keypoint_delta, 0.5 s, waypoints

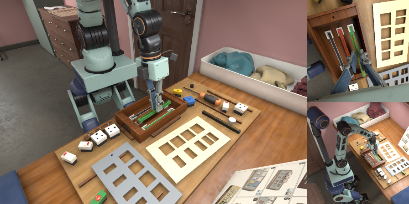R 7 397 492, 9 99 -9, 67 -13 -73, 11. Base. Camera 1278, -1 61 79, 100 1 0

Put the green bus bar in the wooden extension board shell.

R516531511510499494495501510 B500500500
